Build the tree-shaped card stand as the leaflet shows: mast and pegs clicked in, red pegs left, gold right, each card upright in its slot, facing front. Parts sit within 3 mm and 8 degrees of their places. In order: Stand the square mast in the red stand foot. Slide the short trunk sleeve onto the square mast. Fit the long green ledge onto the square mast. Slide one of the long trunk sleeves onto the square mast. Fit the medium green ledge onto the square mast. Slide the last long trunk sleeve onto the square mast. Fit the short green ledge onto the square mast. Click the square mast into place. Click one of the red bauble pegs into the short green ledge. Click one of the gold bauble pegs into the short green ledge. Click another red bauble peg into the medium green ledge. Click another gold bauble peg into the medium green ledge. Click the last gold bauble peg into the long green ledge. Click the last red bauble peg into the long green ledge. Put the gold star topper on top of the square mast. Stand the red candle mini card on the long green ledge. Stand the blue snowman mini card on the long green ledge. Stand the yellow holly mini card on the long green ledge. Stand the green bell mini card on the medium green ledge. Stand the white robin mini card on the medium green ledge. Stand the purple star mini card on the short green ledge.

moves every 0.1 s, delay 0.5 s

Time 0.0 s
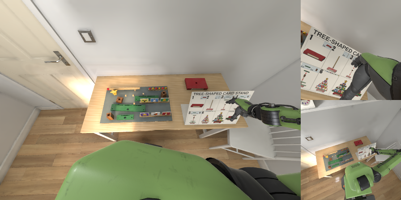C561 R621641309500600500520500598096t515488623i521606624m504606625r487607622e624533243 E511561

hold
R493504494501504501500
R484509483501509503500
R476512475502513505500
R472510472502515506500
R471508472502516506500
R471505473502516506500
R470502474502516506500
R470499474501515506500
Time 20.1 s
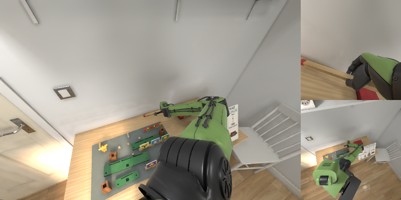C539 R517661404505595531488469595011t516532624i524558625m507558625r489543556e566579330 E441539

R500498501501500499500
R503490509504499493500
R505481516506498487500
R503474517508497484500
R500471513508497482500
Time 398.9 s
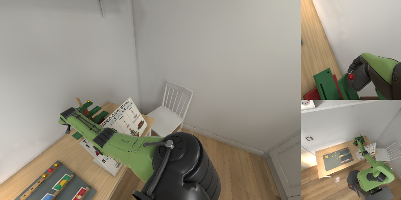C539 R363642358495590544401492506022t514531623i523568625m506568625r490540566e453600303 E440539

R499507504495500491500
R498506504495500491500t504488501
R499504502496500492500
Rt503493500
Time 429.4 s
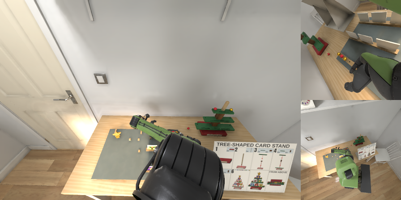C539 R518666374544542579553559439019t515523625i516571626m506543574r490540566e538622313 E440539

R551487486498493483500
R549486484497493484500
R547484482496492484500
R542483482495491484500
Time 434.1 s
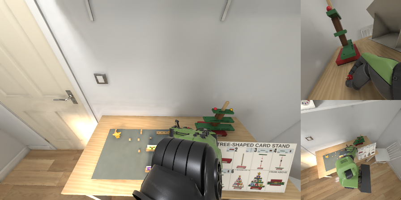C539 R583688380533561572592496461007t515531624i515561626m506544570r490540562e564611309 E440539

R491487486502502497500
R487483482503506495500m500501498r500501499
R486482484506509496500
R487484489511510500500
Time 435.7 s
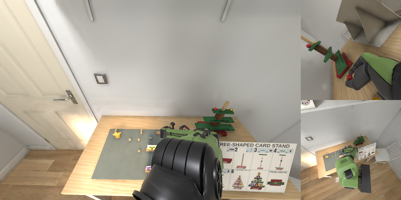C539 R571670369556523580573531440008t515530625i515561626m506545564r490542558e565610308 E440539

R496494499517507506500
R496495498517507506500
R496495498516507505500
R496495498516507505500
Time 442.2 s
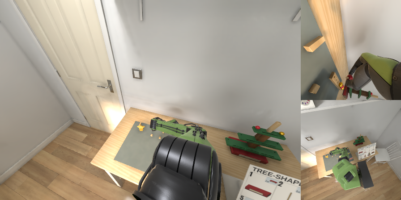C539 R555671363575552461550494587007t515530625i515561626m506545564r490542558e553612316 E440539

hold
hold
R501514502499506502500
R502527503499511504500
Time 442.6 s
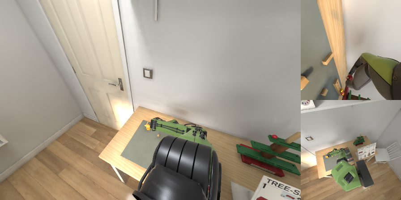C539 R555671362576552461550494587007t515530625i515561626m506545564r490542558e555612315 E440539

R501527501499510504500
R500521500499505503500
R500516499500502503500t502510497i501492498
R500511500500501503500
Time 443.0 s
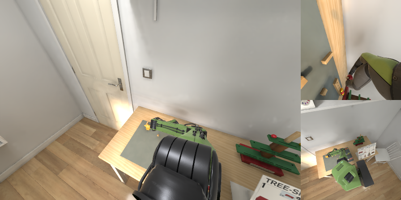C539 R555671363575553460550494586007t515530625i515561626m506545564r490542558e553613315 E440539

R500508500500500502500
R499507500
R500504500500500501500
hold
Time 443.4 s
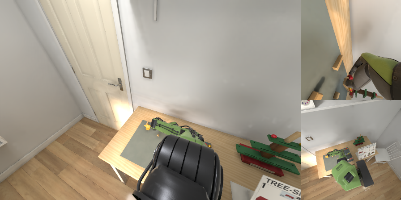C539 R556682362567555450561499579007t515530625i515561626m506545564r490542558e546618315 E440539

hold
Rt500507498i501493498
Rt500502500i500498500
Rt500499500i500501500
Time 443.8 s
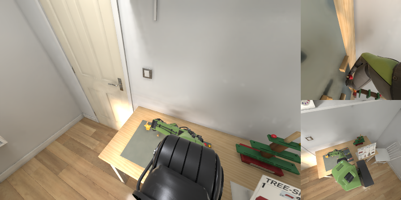C539 R555686363565557450561500579007t516532624i515562626m506545564r490542558e544618315 E440539

Rt501498500i500502500
Rt501497500i500503500
Rt500496500i499504500
Rt499493500i499508499m500500502r500499504
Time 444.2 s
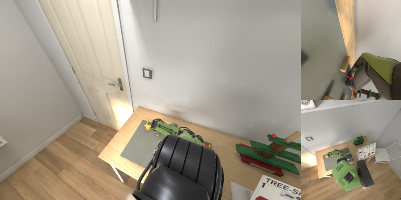C539 R555686363565557450561500579007t516531624i515562626m506545564r490542558e544618315 E440539

Rt499495500i500506499m500497505r500499505
Rm500499504r500499506
Rr500499505
Rm500501506
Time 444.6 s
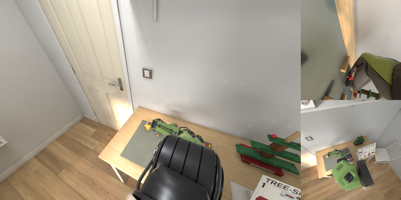C539 R556686363565557450561500579011t516528624i515565626m506545564r490542558e544618315 E440539

hold
hold
R499490499500500498500
R499479499501499496500
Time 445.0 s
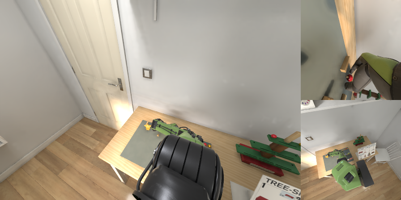C539 R556686363565557450561500579019t515523624i515571625m506543568r490541563e544618315 E440539

R499470500501496495500
R499466502501493495500
R498473507503489498500
R498484513505486502500
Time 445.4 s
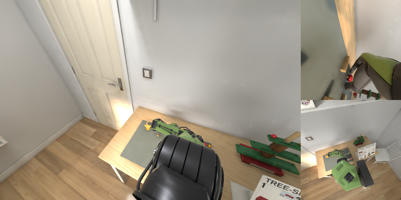C539 R556685363565557449561500579020t515523624i515571625m506544574r490540566e545618315 E440539

R496493517507484505500
R494499520508485508500
R492503521508486509500
R490505521507486510500
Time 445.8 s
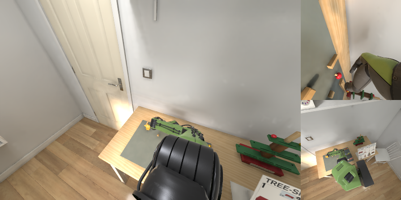C539 R555673364573553457554494584020t515523624i515571625m506544574r490540566e553613316 E440539

R488506520507486512500
R487506519507486513500
R486506518506487513500
R484506517505487514500
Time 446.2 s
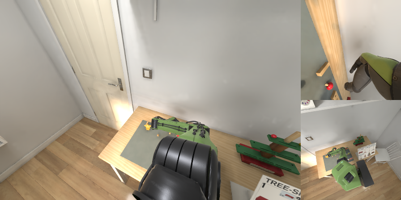C539 R553671372575563480535488593020t515523624i515571625m506544574r490540566e559607317 E440539

R483506515504487515500
R484506513503488515500
R485506512502488515500
R486505511501488515500
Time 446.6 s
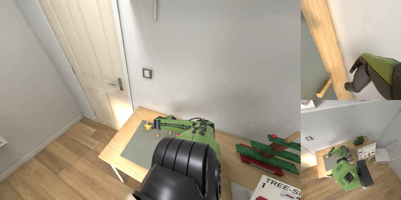C539 R548674382565576501518483597020t515523624i515571625m506544574r490540566e564601319 E440539

R488504509499489516500
R490504508498489516500
R492503507496490515500
R493501507495491515500
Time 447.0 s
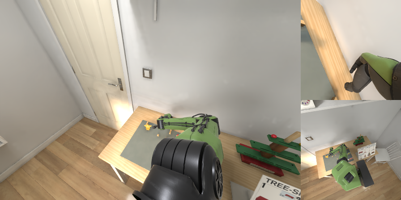C539 R540677389545588516503480598020t515523624i515571625m506544574r490540566e567595321 E440539

R493500506493491515500
R492499504492492515500
R489498501491493515500
R486497499491493515500
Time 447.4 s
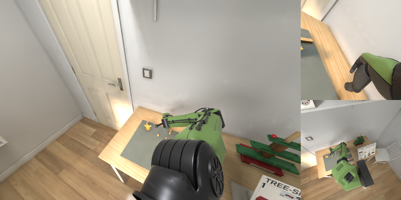C539 R534679393521596520491481598020t515523624i515571625m506544574r490540566e569586324 E440539

R483495496490493516500
R481494494490493516500
R480492492491492515500
R480491490491492515500
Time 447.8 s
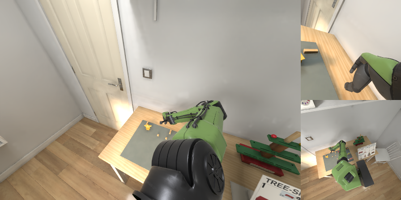C539 R530679395497599511483489598020t515523624i515571625m506544574r490540566e568579328 E440539

R480489488490493515500
R481488486490493515500
R481486484490492515500
R483485482489491514500
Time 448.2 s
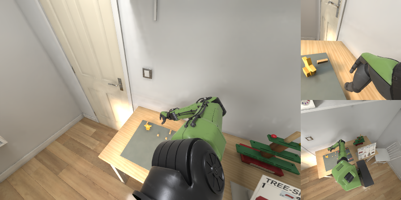C539 R522677392474596495474498596020t515523624i515571625m506544574r490540566e567578329 E440539

R486483481489491513500
R488482479488491512500
R491482477487491511500
R494483477487491509500
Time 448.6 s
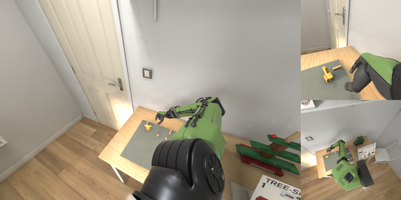C539 R512672386455586477463505593020t515523624i515571625m506544574r490540566e566579329 E440539

R497489485491494505500
R499495494
hold
hold
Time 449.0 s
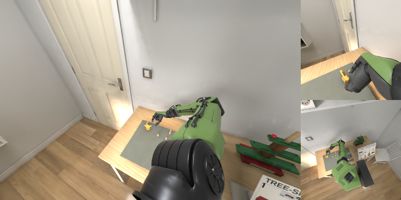C539 R506664377444571457449512585020t515523624i515571625m506544574r490540566e566578330 E440539

R500500500 B500500499
B500500491
B500500477
R501500500 B500500460
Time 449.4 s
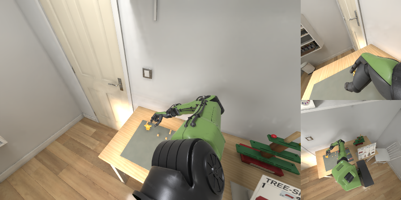C539 R505660371443562446442517580020t515523624i515571625m506544574r490540566e565577331 E440539

R503500500 B500500447
B500500437
B500500431
B500500430
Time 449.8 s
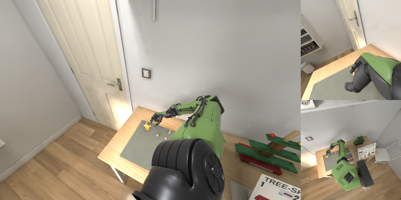C539 R505660371443562446442517580020t515523624i515571625m506544574r490540566e566577330 E440539

B500500434
B500500442
B501500455
B501500469
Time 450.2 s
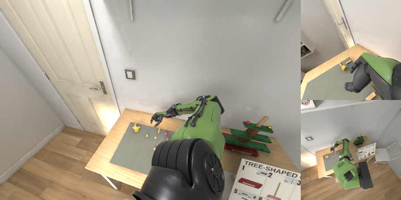C539 R505660371443562446443517580020t515523624i515571625m506544574r490540566e565577330 E440539

R498500500 B500500486
R497500499
hold
hold
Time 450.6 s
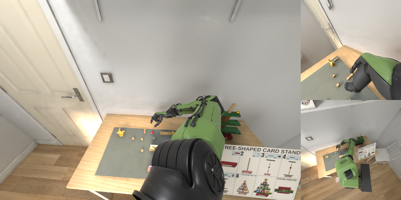C539 R505660372443562446443517580020t515523624i515571625m506544574r490540566e565577331 E440539

hold
hold
R501516500503507497500
R501531499506513494500
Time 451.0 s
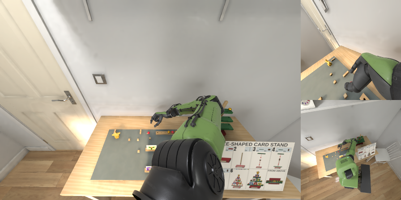C539 R505660371443562446442517580020t515523624i515571625m506544574r490540566e566577330 E440539

R499535497508514493500
R496531497509513492500
R491526496509511492500
R486522494510509493500
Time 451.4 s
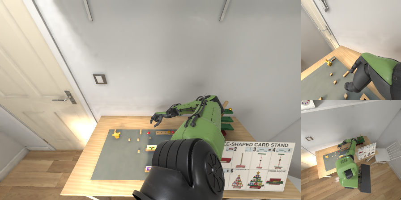C539 R505662371442564449446516582020t515523624i515571625m506544574r490540566e566578329 E440539

R485519494509507496500
R487517495507506500500
R490514496505504502500
R493510497503503502500
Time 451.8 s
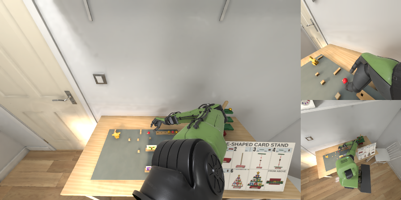C539 R503676371442575469464510593020t515523624i515571625m506544574r490540566e570586323 E440539

R496505499
R498502499
hold
hold
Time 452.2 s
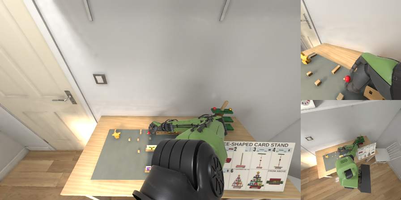C539 R497684369441579483473501596020t515523624i515571625m506544574r490540566e570597315 E440539

hold
Rt500505500i500495500
hold
Ri500495500
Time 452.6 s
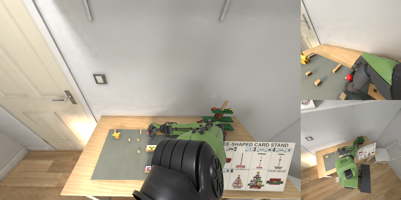C539 R496685369440579484474500597020t515523624i515571625m506544574r490540566e569600314 E440539

Rt500504500i500495500
Rt500504500i500495500
Ri500495500
Rt499504500i500494500
Rt500503499i501496499
Rt500507498i501493497m500500497r500500498
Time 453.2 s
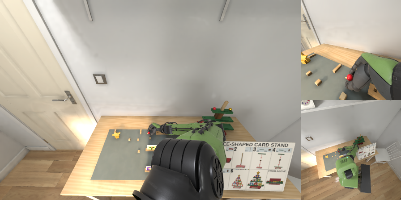C539 R496685369440579484474500597013t515528624i515567625m506544574r490540566e569600314 E440539

R500500500r500500497
Rt500509498i501492498m500500497
Rm500500497r500500497
Rm500500497r500500497
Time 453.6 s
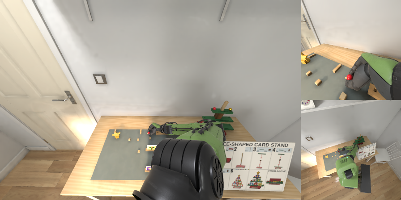C539 R496685369440579484474500597009t515530625i515563626m506544574r490540566e569600314 E440539

Rm500500497
Rm500500497r500500497
R500498500
R500496500499499499500m500500497r500501498
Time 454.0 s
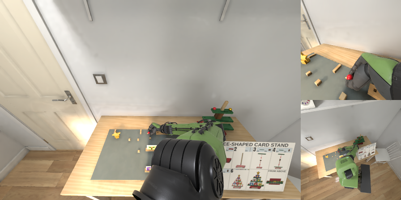C539 R496685369440579484474500597008t515531624i515562625m507544571r490540563e569600314 E440539

R500493500
R500490501498499499500
R499485502497498499500t501508498r500501499
R499480502495496499500
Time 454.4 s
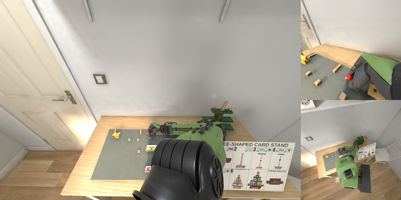C539 R496685369440579484474500597008t515531624i515562626m507544567r490540559e569600314 E440539

R499475502493493499500
R498470503490489499500
R495474502494487498500
R493486500503487495500
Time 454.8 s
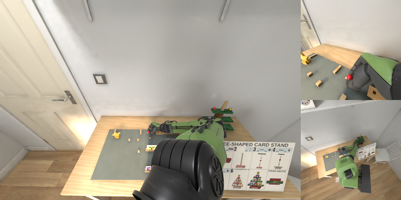C539 R496682369442579481472502596008t515531624i515562626m507544565r490541558e570594318 E440539

R494497499510489493500
R496503499514492492500
R497506500516494492500
R498508500516495491500
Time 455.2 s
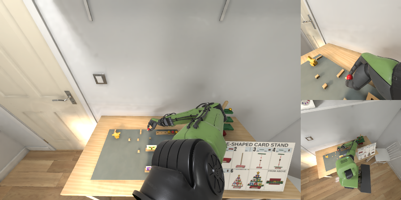C539 R496671370447577466461513591008t515531624i515562626m507544565r490542557e566577330 E440539

R499507499516495491500
R499507499516495490500
R500505499515495489500
R500504498514495489500
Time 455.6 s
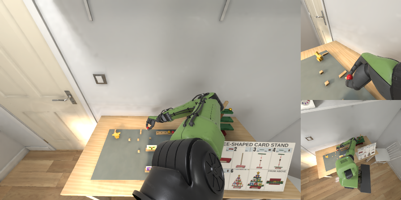C539 R494670370460587471449505586008t515531624i515562626m507544565r490542557e565575332 E440539

R501503498514495488500
R502502497513495487500
R503500496512495487500
R503500496512495486500
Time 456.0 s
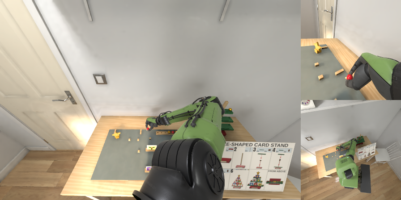C539 R494674370475596491442493581008t515531624i515562626m507544565r490542557e566579329 E440539

R504499496511494485500
R505497495510494485500
R505495494509494484500
R505494494508494484500
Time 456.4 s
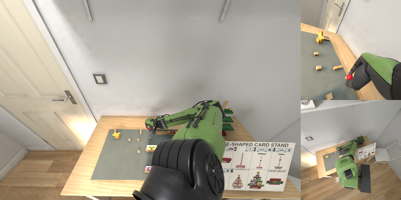C539 R496675370494599510434489574008t515531624i515562626m507544565r490542557e568583326 E440539

R504495495506495488500
R502497498503498494500
hold
hold
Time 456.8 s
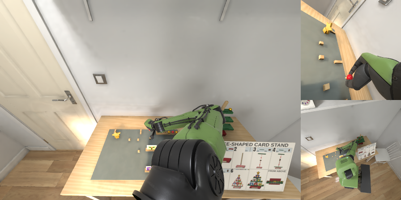C539 R498674369514596526426493567008t515531624i515562626m507544565r490542557e568587324 E440539

hold
B500500498
B500500495
B500500493
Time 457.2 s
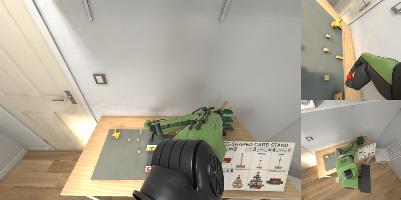C539 R500672368526591534422499562008t515531624i515562626m507544565r490542557e569588323 E440539

hold
hold
hold
R509498501499503499500
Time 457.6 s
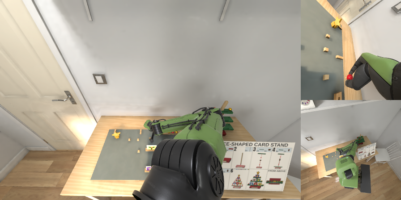C539 R500672368526591534422499562008t515531624i515562626m507544565r490542557e569588323 E440539

R519496502498506499500
R520496502497507499500
R517496501497507499500
R514498500497506499500
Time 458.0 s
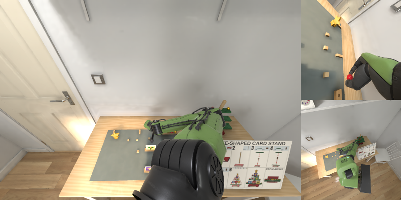C539 R500672368526591534422499562008t515531624i515562626m507544565r490542557e569588323 E440539

R512502499497504499500
R509508499
R505512499500498500500
R503514499500497500500
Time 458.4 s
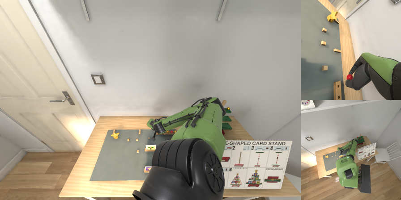C539 R508671369529591528428502569008t515531624i515562626m507544565r490542557e565575331 E440539

R501515500500497500500
R498513500
R498509500500499500500
R499505500
